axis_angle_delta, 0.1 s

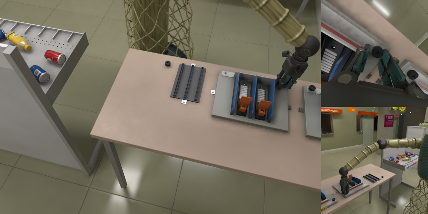R 957 70 49, 0 0 -100, 49 87 0, 34. Base. Camera 1288 -843 990, -47 31 -83, 54 84 1

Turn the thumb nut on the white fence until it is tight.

position: 0.7 0.4 0.0; rotation: -0.61 -0.80 0.02 0.2
base: 0.0 0.0 -0.1
